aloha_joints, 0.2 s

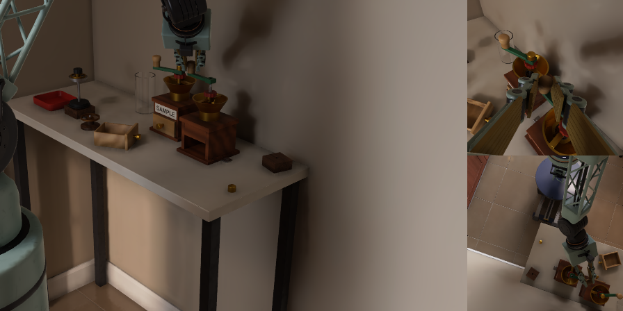R joints -16 36 118 132 27 25, 860 354 252, 56 51 -65, 68 -73 1, 25. Torso joints 222. Camera -375 -959 778, 67 62 -41, 69 -72 5
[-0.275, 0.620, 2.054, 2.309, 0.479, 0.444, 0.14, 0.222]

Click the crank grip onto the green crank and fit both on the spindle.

[-0.277, 0.634, 2.053, 2.326, 0.477, 0.422, 0.08, 0.222]
